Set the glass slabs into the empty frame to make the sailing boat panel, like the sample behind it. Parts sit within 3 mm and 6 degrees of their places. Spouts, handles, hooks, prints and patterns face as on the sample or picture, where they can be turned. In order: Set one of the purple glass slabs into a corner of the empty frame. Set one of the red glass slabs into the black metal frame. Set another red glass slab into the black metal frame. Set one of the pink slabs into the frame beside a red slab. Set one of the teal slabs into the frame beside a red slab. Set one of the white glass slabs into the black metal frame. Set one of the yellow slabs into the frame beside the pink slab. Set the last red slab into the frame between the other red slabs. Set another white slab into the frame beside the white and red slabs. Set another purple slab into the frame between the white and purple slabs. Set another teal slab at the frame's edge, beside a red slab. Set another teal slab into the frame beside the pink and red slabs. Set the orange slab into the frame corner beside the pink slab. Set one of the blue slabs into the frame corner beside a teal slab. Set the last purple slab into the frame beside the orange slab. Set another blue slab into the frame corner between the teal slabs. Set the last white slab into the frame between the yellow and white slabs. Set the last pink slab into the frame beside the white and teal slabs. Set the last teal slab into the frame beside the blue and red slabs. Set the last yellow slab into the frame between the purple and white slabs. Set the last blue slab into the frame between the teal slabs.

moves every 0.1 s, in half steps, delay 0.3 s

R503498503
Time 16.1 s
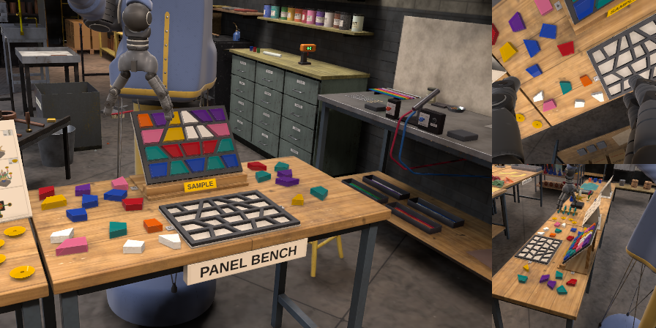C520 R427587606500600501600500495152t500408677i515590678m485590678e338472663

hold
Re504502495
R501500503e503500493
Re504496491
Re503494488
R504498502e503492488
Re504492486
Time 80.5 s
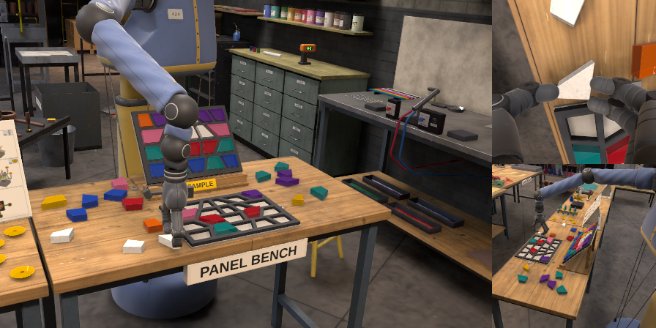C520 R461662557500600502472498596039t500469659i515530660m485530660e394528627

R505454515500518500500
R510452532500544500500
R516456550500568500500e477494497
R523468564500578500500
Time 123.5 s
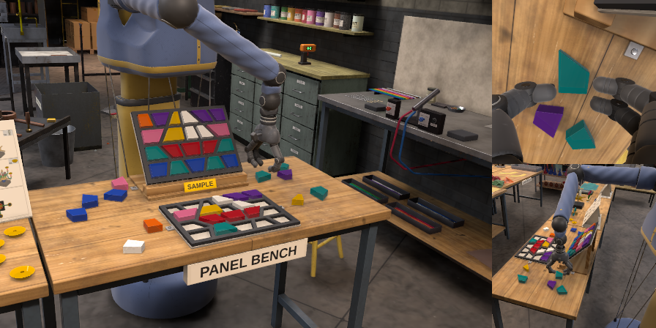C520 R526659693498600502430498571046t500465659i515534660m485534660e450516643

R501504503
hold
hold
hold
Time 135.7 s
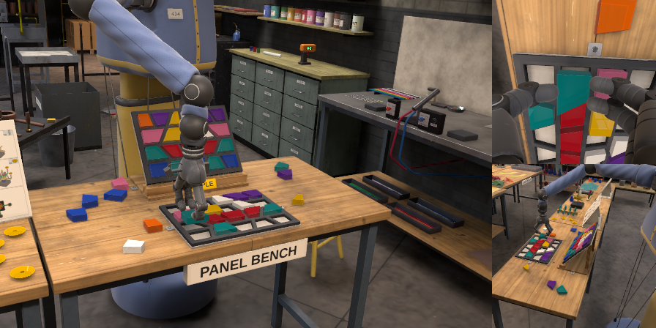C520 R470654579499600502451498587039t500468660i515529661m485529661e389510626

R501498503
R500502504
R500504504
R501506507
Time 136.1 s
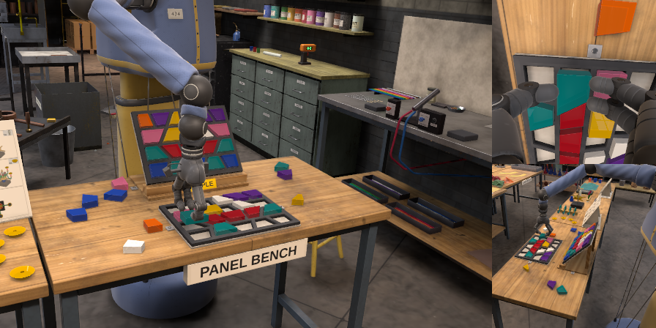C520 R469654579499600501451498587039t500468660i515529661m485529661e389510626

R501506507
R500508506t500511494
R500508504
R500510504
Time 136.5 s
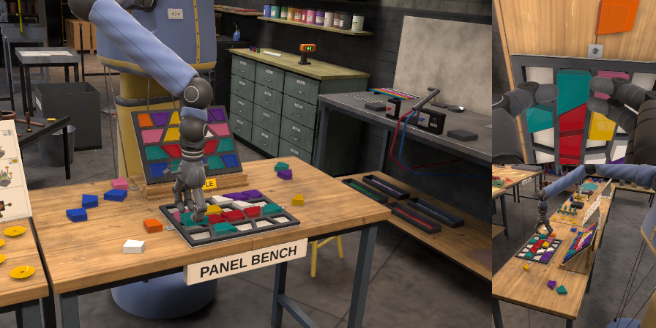C520 R470657580499600501451498587039t500468660i515529661m485529661e390512626

R500508504
R500508504
R500506504
R498504504
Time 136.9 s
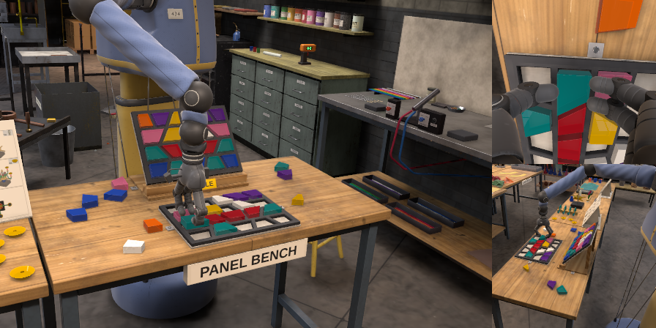C520 R470659580499600501451498587039t500468660i515529661m485529661e391514626

hold
hold
R499498502t500506497i500496498m500496498
R499500502t500501500i500499500m500499500
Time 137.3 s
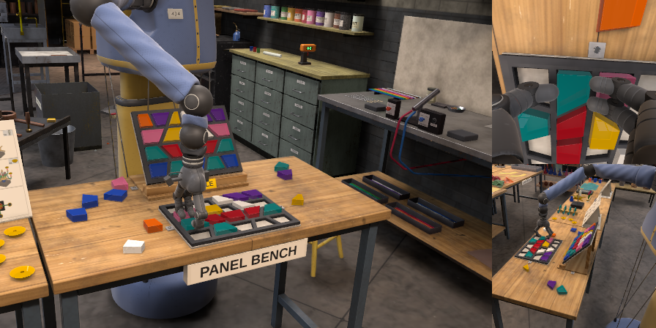C520 R470661580499600501451498587039t500468659i515529661m485529661e391515626

Rt500498500i500502500m500502500
Rt500497500i500503500m500503500
R499490502t500495500i500505500m500505500e513496499
R497478503e505490498
R486464503500500500500t500498500
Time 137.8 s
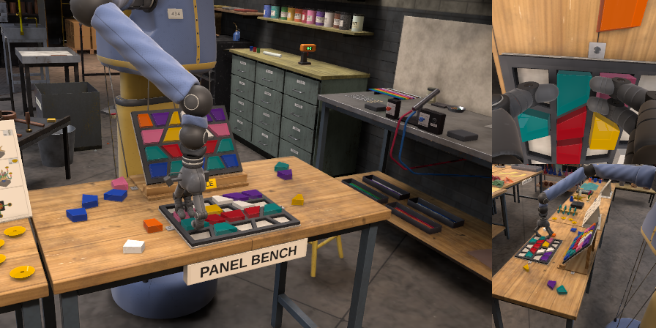C520 R470661580499600501451498587040t500468659i515530661m485530660e391515626

R465458501t500500499i500501500m500501500
R432464496
R405480495500502500500t500501500e416502498
R395498493t500501500e409522501
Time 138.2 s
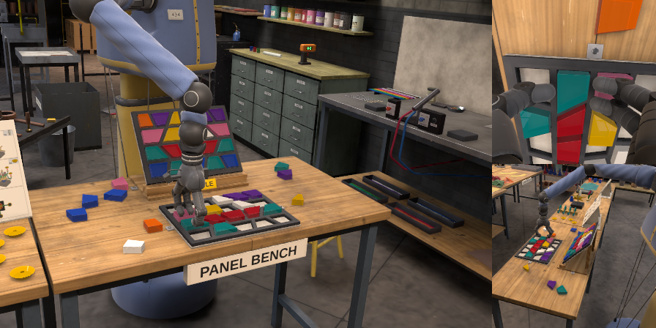C520 R468657580499600501451498587048t500463659i515534661m485534660e387510626

R407512494502502501500
R437516495
R468512500i500499500
R490504502
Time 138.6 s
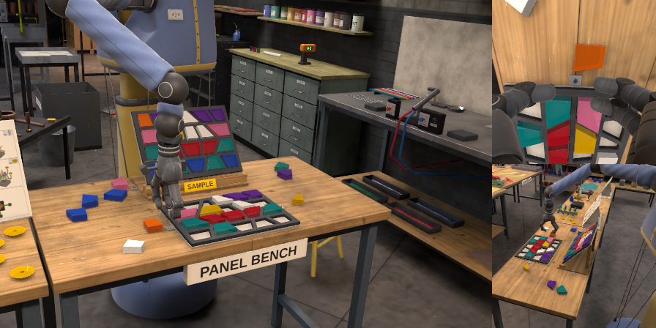C520 R448654579499600501452499588047t500464659i515534661m485534660e368511626

hold
hold
hold
hold
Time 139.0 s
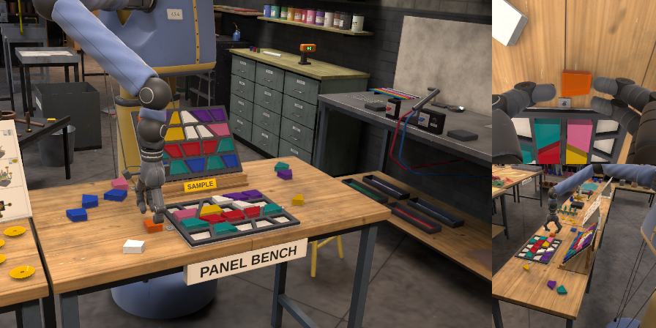C520 R442657578499600502452498588047t500465659i515533661m485534660e365512627

R500504506
R501512509
R501518509
R501518507
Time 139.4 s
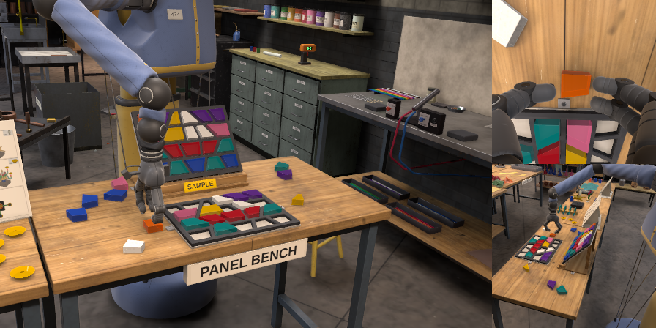C520 R441657578499600502452498588046t500465659i515533661m485534660e365512627

R500514504
R500510504
hold
hold
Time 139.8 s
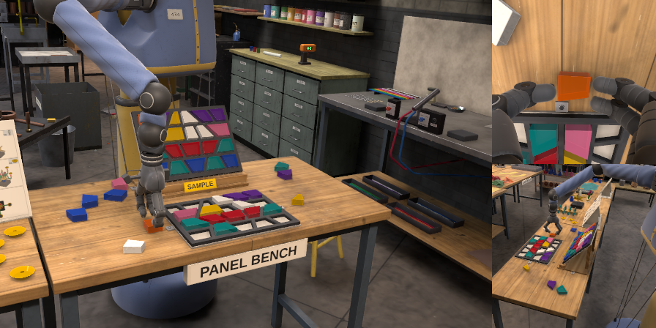C520 R442661579499600502452498588046t500465659i515533661m485534660e366515627

hold
hold
R499496502t500503500i500495500m500495500
Rt500510500m500490500
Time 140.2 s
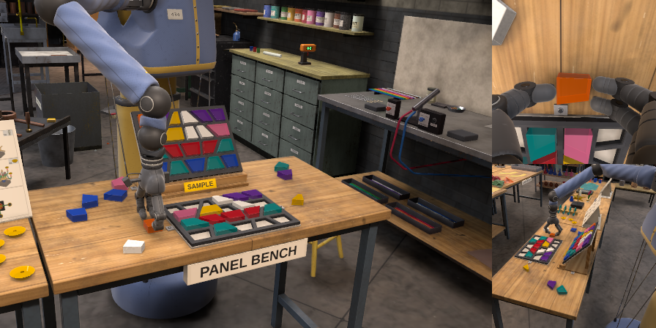C520 R442663579499600502452498588046t500465659i515533661m485534660e366515627

Ri500494500m500495500
Rt500502500i500494500
Rt500503497i500496498m500496498
hold
Rt500505497m500496498
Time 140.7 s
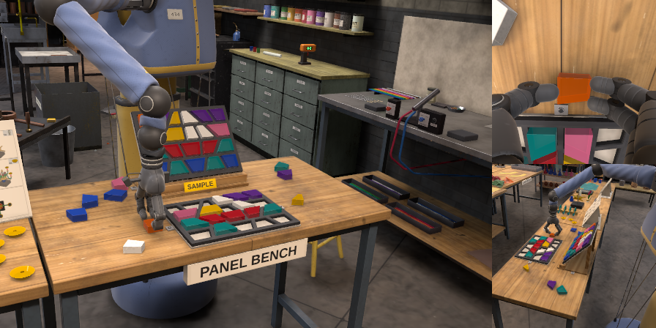C520 R442662579499600502452498588039t500469660i515530661m485530661e366515627

Ri500496498
Rt500506497
hold
R501496503t500507497i500495498m500495498
R501488503
R500478504t500508497i500494498m500494498
R502464510t500509496i500493497m500493497
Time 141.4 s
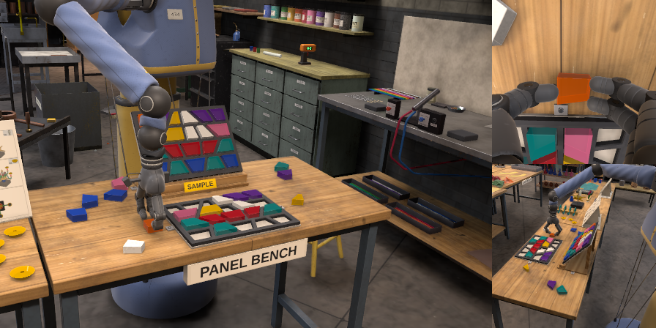C520 R442663579499600502452498588039t500468659i515529660m485530660e366515627

R506454518
R515452537
R525456560t500511496i500491497m500491497e498478499
R535472584
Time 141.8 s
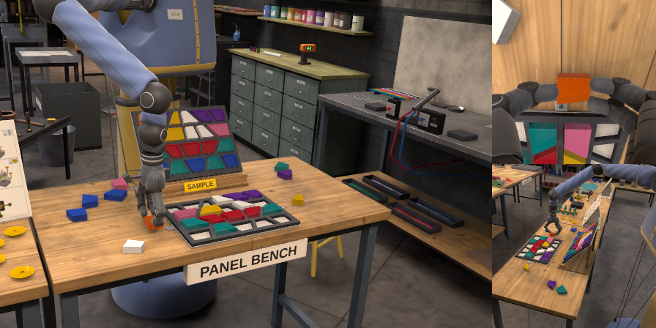C520 R442657580499600502452498588039t500468659i515529660m485529660e363512627

R540486592500498500500
R537502589
R530512573
R519512547
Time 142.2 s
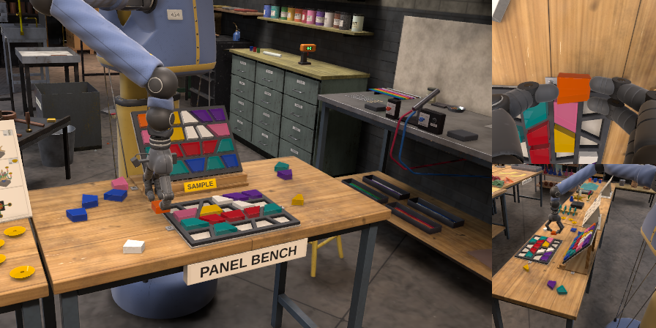C520 R449651596499600501452499588039t500468659i515529661m485529660e362508627

R512508524
R504502512
hold
R498496504500498500500
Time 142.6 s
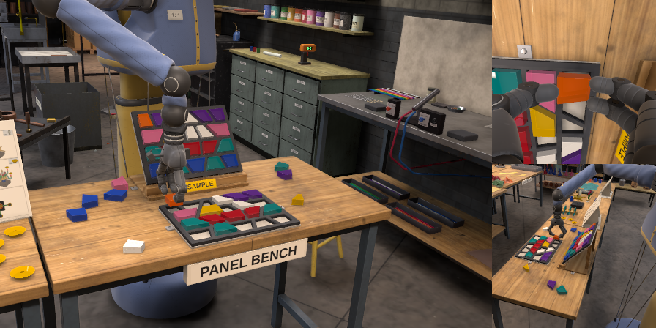C520 R454653606499600501452498588039t500468660i515529661m485529660e364511627

R499496502
hold
hold
R501502503
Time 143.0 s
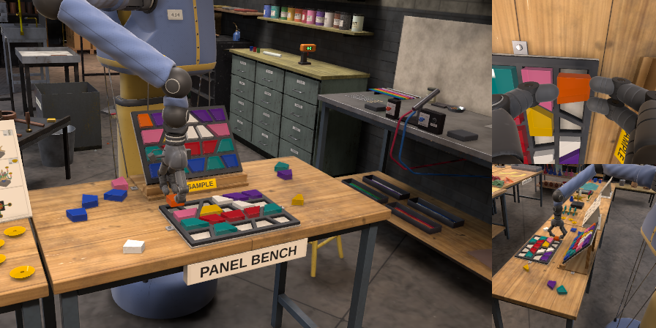C520 R454654607499600501451498587039t500468660i515529661m485529660e365511627

R500510504
R498516504500498500500
R499518502e513508499
R499516502
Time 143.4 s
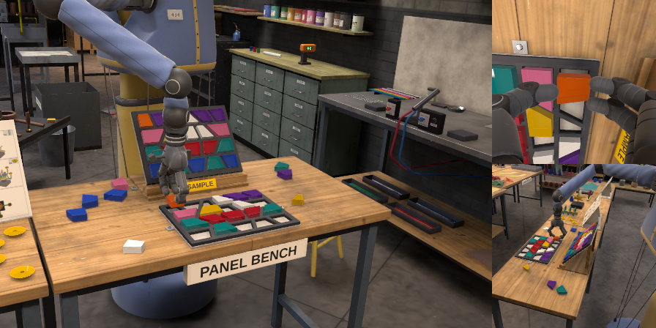C520 R454656607499600502451498587039t500468660i515529661m485529660e365512627

R501512503
R498512504
R498506504
R498502504
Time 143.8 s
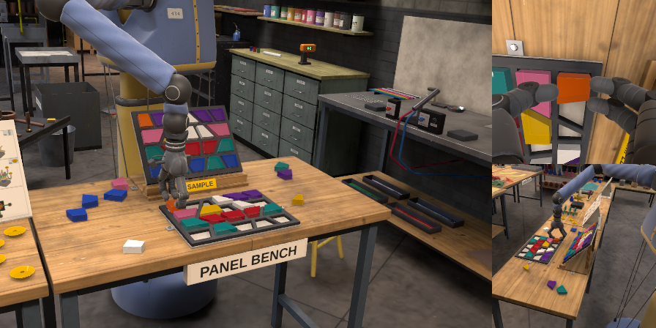C520 R454660607499600502450498587039t500468660i515529661m485529660e367513626

hold
hold
R501500503t500506498i500496499m500496499
R501502503t500499500i500499500m500499500
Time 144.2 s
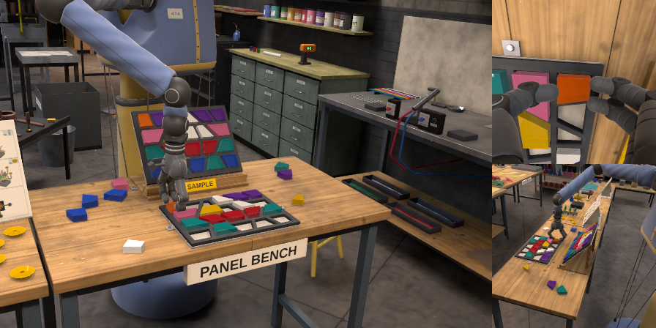C520 R454661607499600501450498587039t500468659i515529661m485529660e367514627

Rt500498500i500501500m500501500
R498500504t500496500i500503499m500503499
R498490504t500495501i500504500m500504500
R497480501
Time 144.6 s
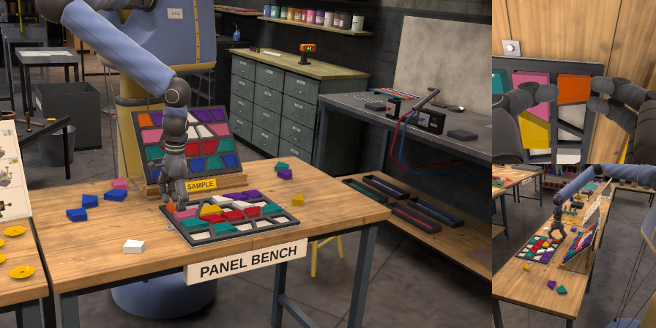C520 R454661607499600501450499587039t500468659i515530661m485530661e367514627

R487466499i500502500m500502500
R469458496t500500499
R438460487500502500500t500501499
R407466479500504500500
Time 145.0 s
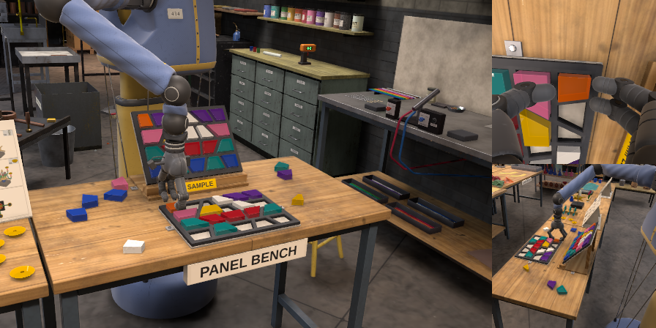C520 R452657606499600502450498587047t500464660i515533661m485533661e365512627

R380478470
R369488467500504500500e388510529
R362496467e392516531
R360498466501504503500
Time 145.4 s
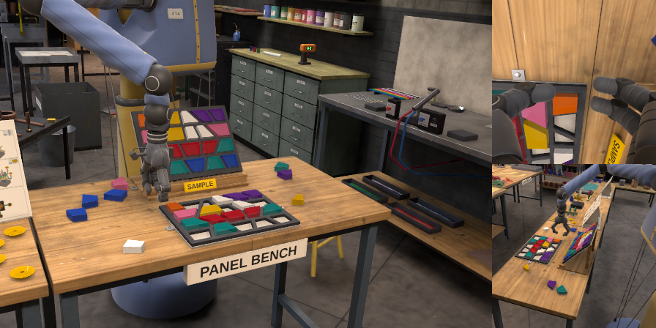C520 R431651601500600501452499588047t500464659i515534661m485534660e346509630

R362502467501506503500
R368508469
R385514474499504502500
R409518480
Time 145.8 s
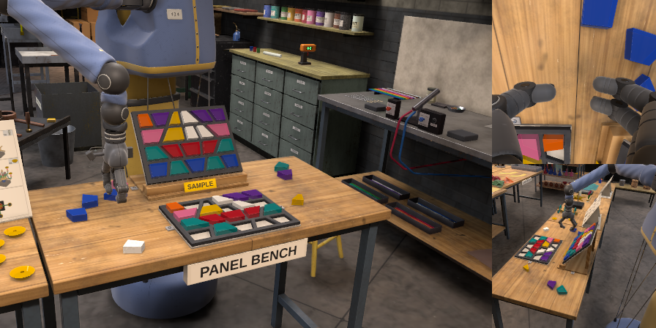C520 R401652593499600502455498589047t500464659i515534661m485534660e323511638

R443518487
R470512494e497498503
R491504501498502499500e503496497
R499498502e503504497
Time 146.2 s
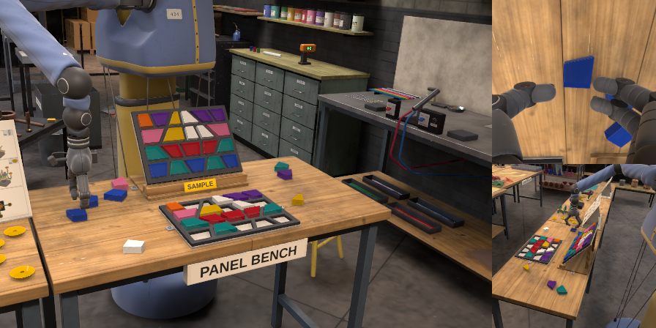C520 R385656589499600502456498590047t500464659i515534661m485534660e312513644

Re503506499
hold
hold
R502500505
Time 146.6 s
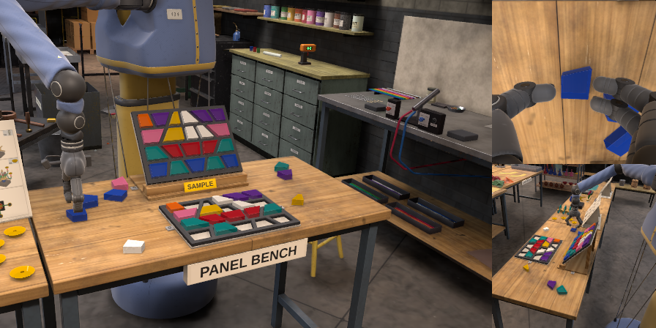C520 R384657589500600502457498590047t500464659i515534661m485534660e311512645

R503504508
R505508509
R507512509
R506514507500498500500
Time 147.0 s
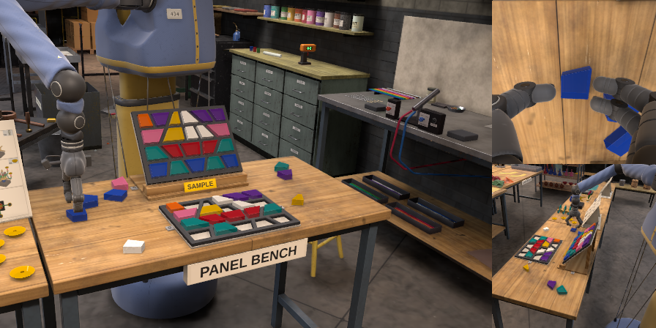C520 R384658589499600502457498590047t500464659i515534661m485534660e312512644

R502516505
R500512504
R500508504
hold
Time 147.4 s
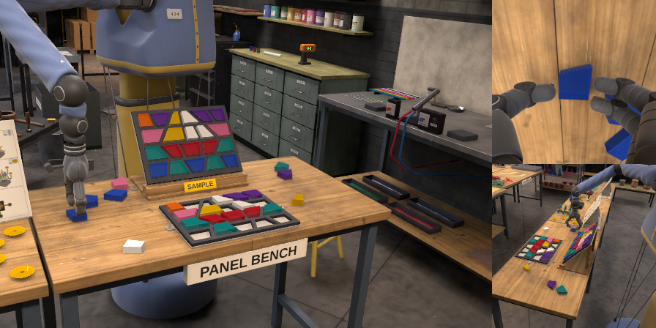C520 R385661590499600502456498590047t500464659i515534661m485534660e314514643

R499498502
hold
hold
Rt500503500i500497500m500495500
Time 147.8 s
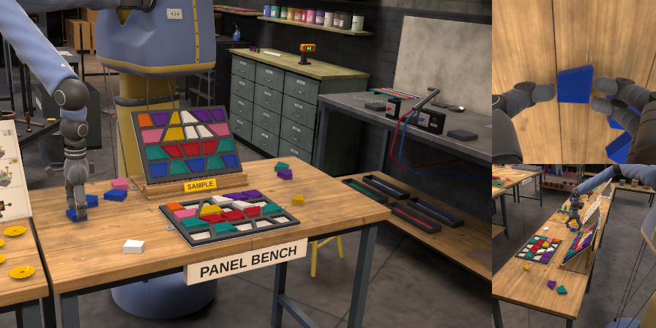C520 R385663590499600502456498590047t500464659i515534661m485534660e314514643

Rt500511500i500490500
Rt500510500i500494500m500495500
Rt500505500i500498500m500495500
Rt500502498i500496498m500497499
Rt500503497m500496498
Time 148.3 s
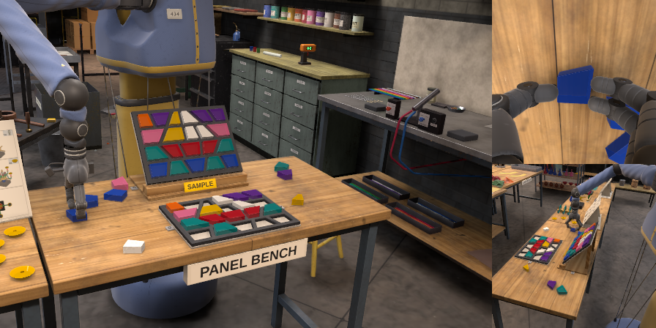C520 R385663590499600502456498590039t500469660i515530661m485530661e314514643

hold
Rt500505497i500496498
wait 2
R501494503t500506497i500495498m500495498
R501488503
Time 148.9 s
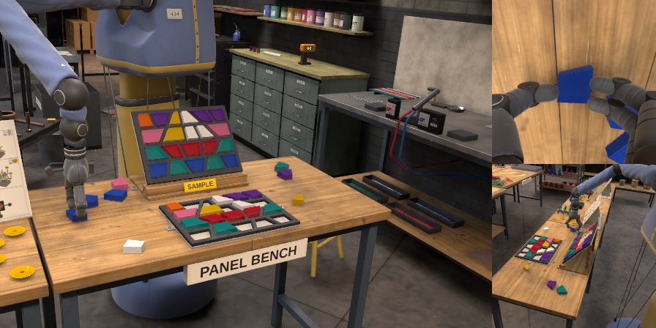C520 R385663590499600502456498590039t500468659i515530660m485530660e314514643

R501478503t500508497i500493498m500494498
R507464503
R519454506t500509496m500493498
R549452507
R579454509t500510495i500492497m500492497
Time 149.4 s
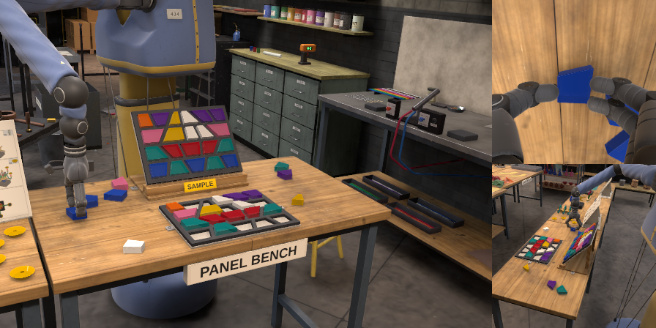C520 R385659590499600502456498590039t500468659i515530661m485530660e313513644

R610466511500498500500e577488460
R628480514
R635490513500498500500
R635494515500498500500
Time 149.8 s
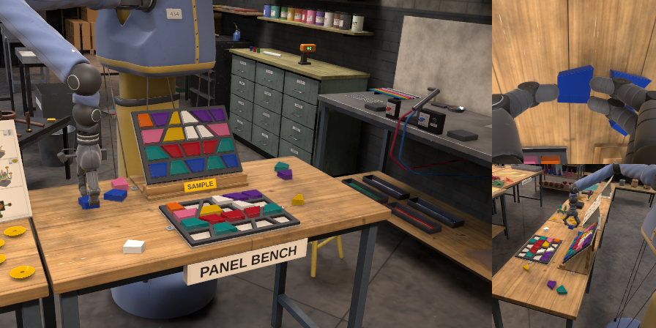C520 R404650592500600502456498590039t500469659i515530661m485530660e321511640

R636494515500498500500e617504464
R634496517500498500500e619506469
R638494516e621510474
R635496515498498499500e618510482
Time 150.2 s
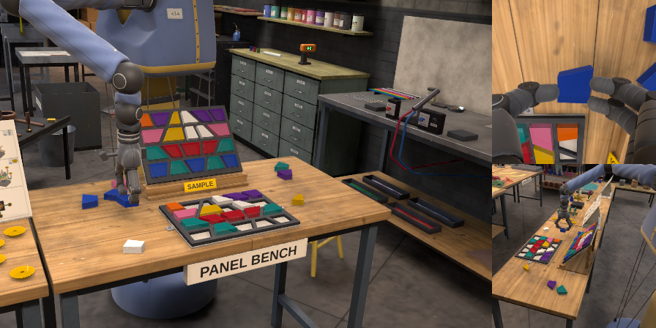C520 R429650593499600502455498589039t500469659i515530661m485530660e344511631

R636496515e625508485
R636496515500498500500
R636496515500498500500
R633496514
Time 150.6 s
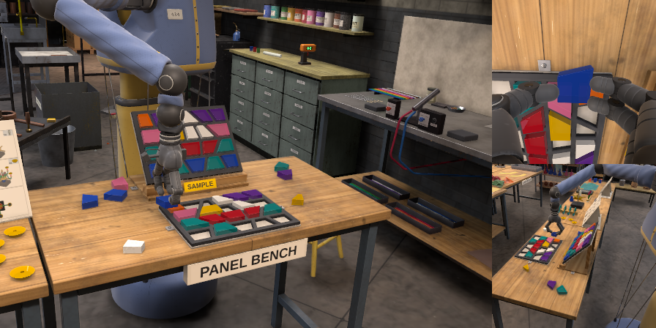C520 R459650596499600502454498589039t500469659i515530661m485530660e370512626

R632496516499498497500
R636494515
R636494515498498499500e637518524
R638496516e644516534
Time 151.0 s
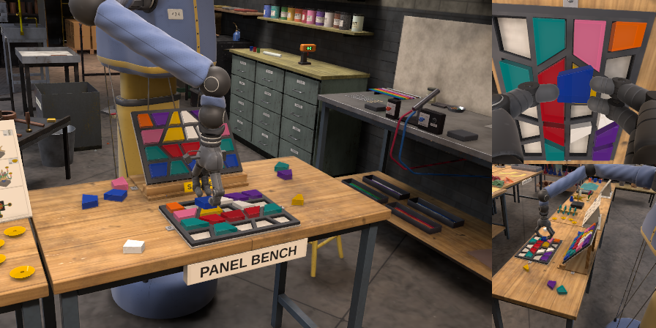C520 R488650598499600502452497588039t500469659i515530661m485530660e397515626

R636498515498498499500
R626502513
R611508514498498499500
R589510511
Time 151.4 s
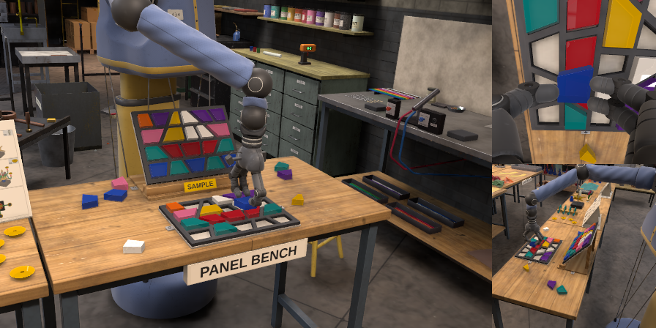C520 R518650600499600502451497587039t500469659i515530661m485530660e426518633

R555510508
R526508504
R506502500
hold
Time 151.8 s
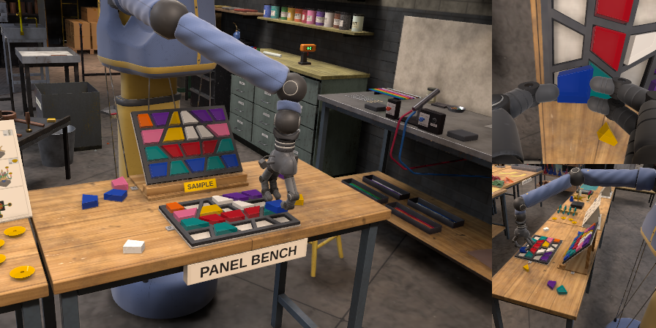C520 R537653602498600502451497587039t500469659i515530661m485530660e447523642

hold
hold
R501498503
R501502503
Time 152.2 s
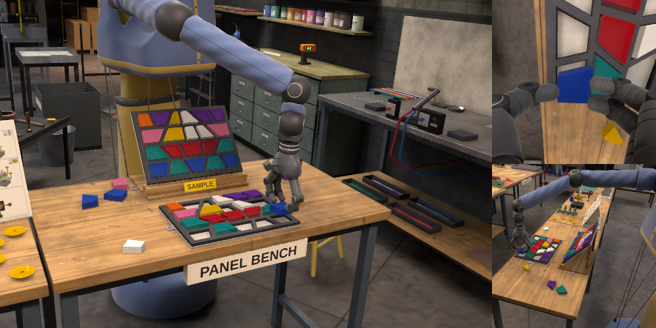C520 R538654602499600502451498587039t500469659i515530661m485530660e448524643

R500506500
R498506499
R498508499
R498508499
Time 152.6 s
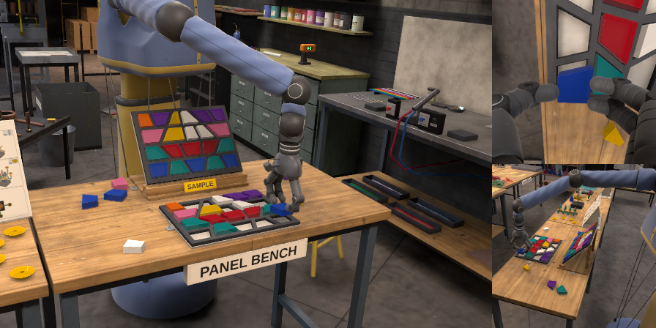C520 R539655601499600502450498587039t500469659i515530661m485530660e449525643

R498510499
R500510500
R499510502
R499508502
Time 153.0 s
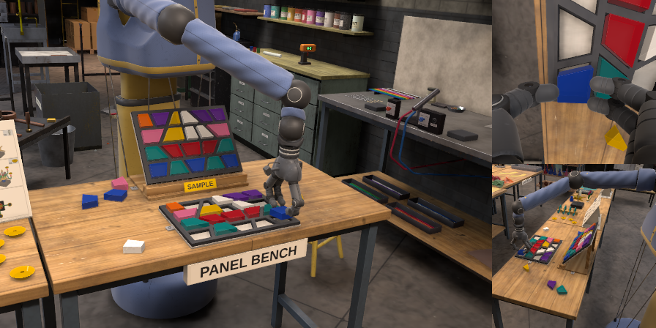C520 R539657600499600502451498587039t500469659i515530661m485530660e450527644

R499506502
R499502502
R498500504
hold
